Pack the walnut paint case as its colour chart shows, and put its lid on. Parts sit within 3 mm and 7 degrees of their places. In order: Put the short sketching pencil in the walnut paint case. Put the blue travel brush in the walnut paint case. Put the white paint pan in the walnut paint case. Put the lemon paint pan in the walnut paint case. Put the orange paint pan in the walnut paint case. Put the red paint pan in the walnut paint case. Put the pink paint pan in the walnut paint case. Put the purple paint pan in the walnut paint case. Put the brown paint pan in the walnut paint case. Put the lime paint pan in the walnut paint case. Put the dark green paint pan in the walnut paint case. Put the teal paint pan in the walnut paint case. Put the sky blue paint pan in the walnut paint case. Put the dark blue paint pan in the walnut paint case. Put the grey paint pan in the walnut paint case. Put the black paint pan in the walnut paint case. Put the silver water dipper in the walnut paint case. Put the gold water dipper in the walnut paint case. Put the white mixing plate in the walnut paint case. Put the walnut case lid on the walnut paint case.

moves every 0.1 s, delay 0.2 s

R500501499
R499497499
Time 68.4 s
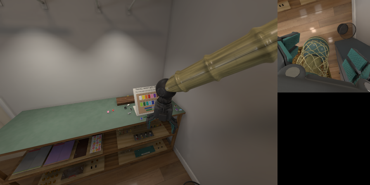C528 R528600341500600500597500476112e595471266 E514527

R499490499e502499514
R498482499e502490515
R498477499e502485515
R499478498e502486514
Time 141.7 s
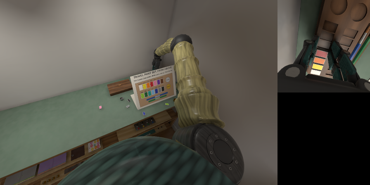C548 R550672498500600500539500408035e560556393 E467548

R494484495500500500509e505485496
R485479486
R474479474
R463485465
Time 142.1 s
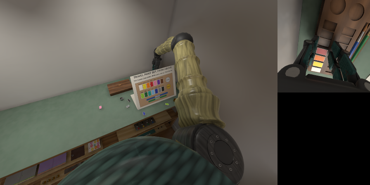C548 R548667496500600500539500408035e562549391 E467548

R457491459
R456495458e486465490
R457497458e484470491
R457499458e480473491
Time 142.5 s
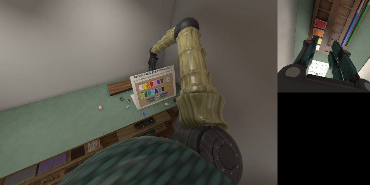C548 R533662482500600501539501408044e557531387 E467548

R457500458e477475491
R456499459e475477491
R456498458500501500500e472478491
R457499458e471480490
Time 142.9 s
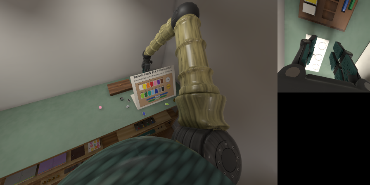C548 R514662464500600500539500408044e547519383 E467548

R456499458e469482490
R457500459e468484490
R457500459e466485489
R457499458e465486487
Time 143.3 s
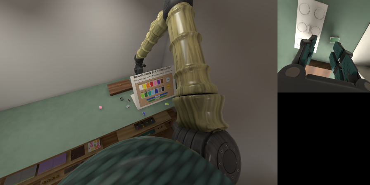C548 R496662446500600501538501408044e533511379 E467548

R457499459e465488486
R456499458499501500500e464489486
R456500458e463490485
R457500459e463491483
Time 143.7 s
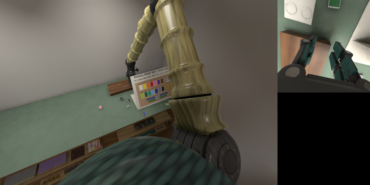C548 R477662429500600501538501408044e517505373 E467548

R457500458e463492482
R457499458e463492480
R457499459e464493479
R457499459e464495478
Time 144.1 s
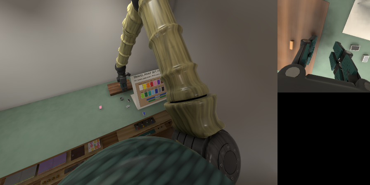C548 R459662411500600500538500407044e500501364 E467548

R457500459e464496477
R457501459e464498477
R457503459e465500477
R457505459500501500500e464503476
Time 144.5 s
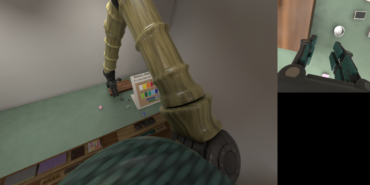C548 R440662393500600500538500407044e484499354 E467548

R462509463
R467512468
R476514477
R485516486
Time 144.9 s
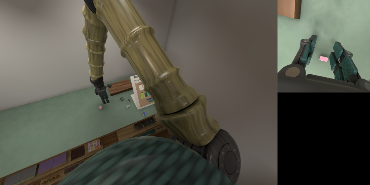C548 R423665376501600500537500407044e469502344 E467548

R494513494
hold
R500500500
hold
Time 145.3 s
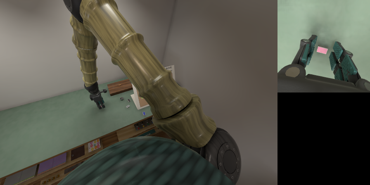C548 R417671371501600500537500407044e464506343 E467548

hold
hold
hold
R501500500
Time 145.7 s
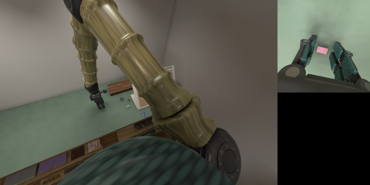C548 R417671371500600500537500407044e464506343 E467548

hold
hold
hold
R500507500
R500514499
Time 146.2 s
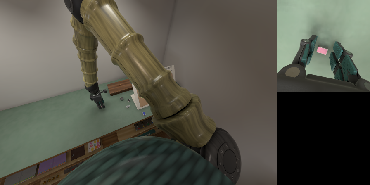C548 R417671371500600500537500407044e464506343 E467548

R500512499
R500505500
hold
R500500500500500500479
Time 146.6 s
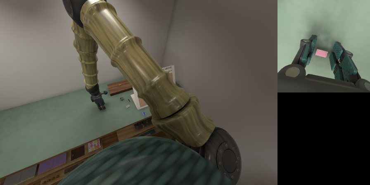C548 R417675371500600500537500407044e462509344 E467548

hold
hold
hold
hold
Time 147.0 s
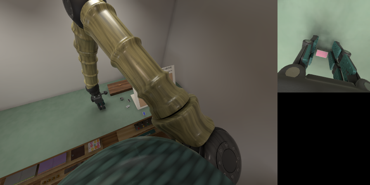C548 R417675371500600500537500407029e462509344 E467548

R500500500500500500492
hold
hold
R500495500
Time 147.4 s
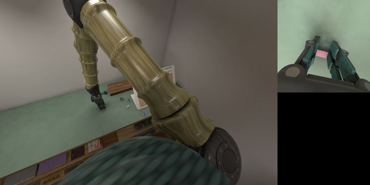C548 R417675371500600500537500407029e462509344 E467548

R501488501
R507477506e517482501
R515469513e527477506
R528471525
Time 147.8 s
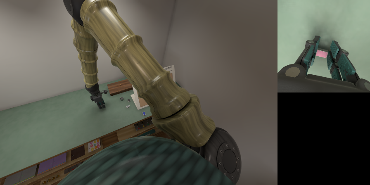C548 R418670372500600500537500407029e465505344 E467548

R538480535
R543489541
R545495542500500500500e540498527
R545499542e540501527
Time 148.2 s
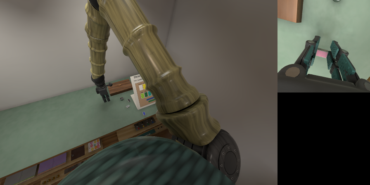C548 R433661386500600500537500407029e481498351 E467548

R545500542e539503525
R545500542500499500500
R545500542
R545500542
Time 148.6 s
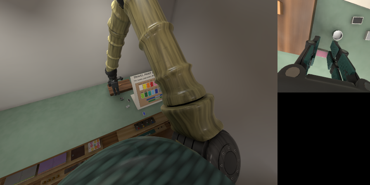C548 R452660404499600499538500407029e499500362 E467548

R544500542e537508519
R544499542e539509518
R544500542e539510516
R545500541e538511515
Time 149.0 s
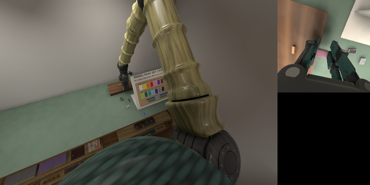C548 R472661422499600499538500407029e516503371 E467548

R545499542501499499500e537512514
R544499542
R544500541
R544500541e535518512
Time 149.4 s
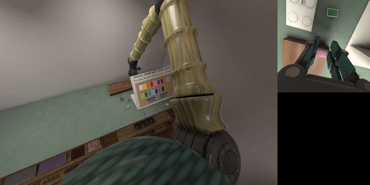C548 R491660441500600500539500408029e533509377 E467548

R544500542
R544500542
R544500542
R544500541500499500500e529524509
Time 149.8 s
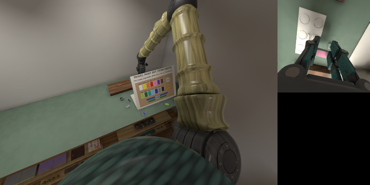C548 R511661459500600500539500408029e547517382 E467548

R544499541e529526508
R546500542501500500500e524529509
R544501542e518530509
R544502542e515535510
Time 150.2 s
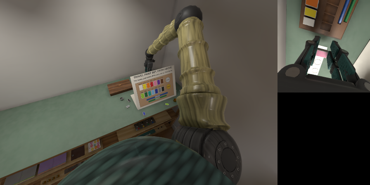C548 R530661477500600499539499408029e558529386 E467548

R542504540e511538510
R538507536
R532510531
R521512521
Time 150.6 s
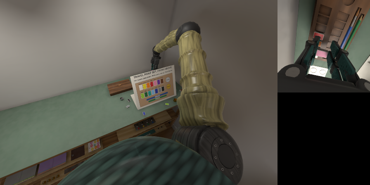C548 R549662494500600499539499408029e563545391 E467548

R512512511
R503507504
hold
R498498499
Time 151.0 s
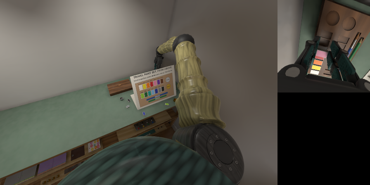C548 R556667500500600500539500408029e563556392 E467548

hold
hold
hold
R500504500500499500500
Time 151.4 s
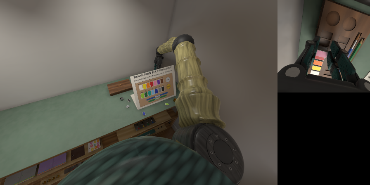C548 R556667501500600500539500408029e563556393 E467548

R500507500
R499508499
R499506499
R500504499
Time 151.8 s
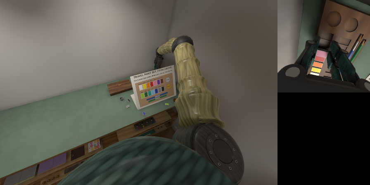C548 R556670501500600500540500408029e563558393 E467548

R500503499
hold
hold
hold
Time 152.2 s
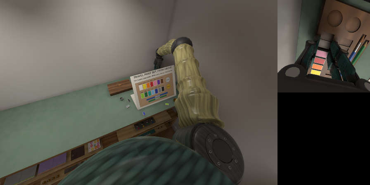C548 R556671501500600500540500408029e562559393 E467548

hold
R500500500500500500510
R500500500500500500506
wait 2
R499495499
R499490499
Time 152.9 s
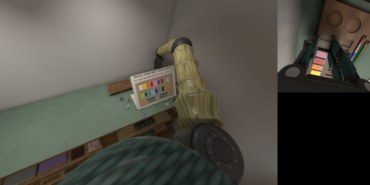C548 R556672501500600500540500408035e562559393 E467548

R503482495500500500509
R511472486
R518466477e534457484
R523464470e542456480
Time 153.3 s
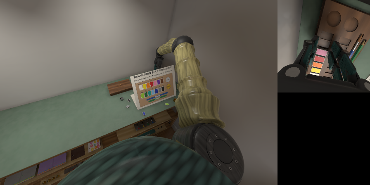C548 R557667499500600500540500408041e566551391 E467548

R526466468
R527468466
R528469465e529457473
R529468462e512452475
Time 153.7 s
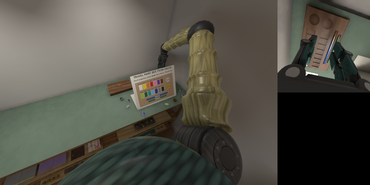C548 R567652487500600501540501408044e583532382 E467548

R530466460e503448473
R531465458e511453469
R531467455
R529473451
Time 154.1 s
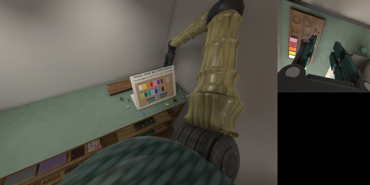C548 R580640470499600501540501408044e588511368 E467548

R528482448
R526495446e523477467
R526506446e520482472
R525519448499501498500e499483485
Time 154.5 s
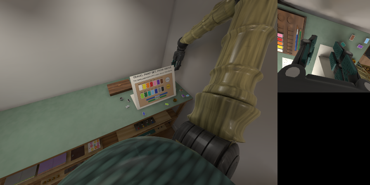C548 R593630450500600501540501408044e598496353 E467548

R523529451501502496500e484484495
R518533458503505490500e464486508
R515531463505508484500e438488522
R513533464505508484500
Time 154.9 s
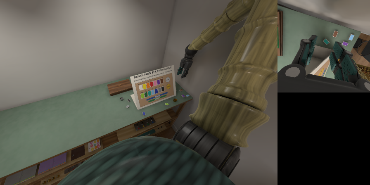C548 R603640428504600503538501407044e593490350 E467548

R512538462503505488500
R512540463501503493500
R512539469
R510535478
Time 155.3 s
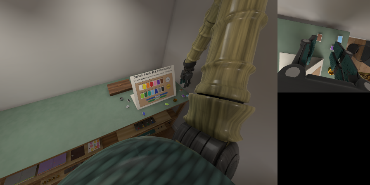C548 R610655413524597507529500404044e571493363 E467548

R506528486500500500500
R501515493
hold
R497498497
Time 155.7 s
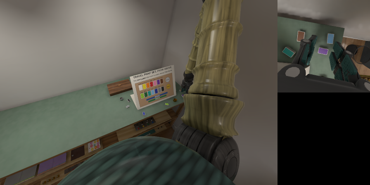C548 R612669404524597507528500404044e567501369 E467548

hold
hold
hold
R502502501
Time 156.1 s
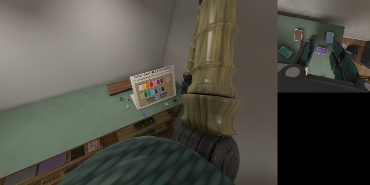C548 R612669404525597507528500404044e568501370 E467548

R502503501
hold
R499498500
R499498499
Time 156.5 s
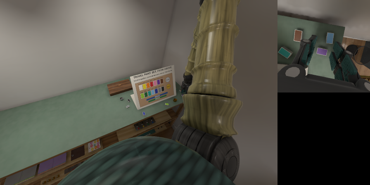C548 R613670404524597507528500404044e568502370 E467548

hold
R501501500
R501506500500498500500
R501511500500496500500
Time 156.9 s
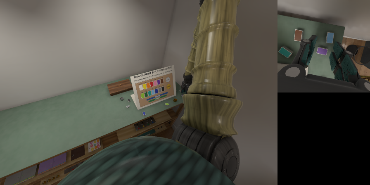C548 R613670405525597507528500404044e569502370 E467548

R501510499
R500505500
hold
hold
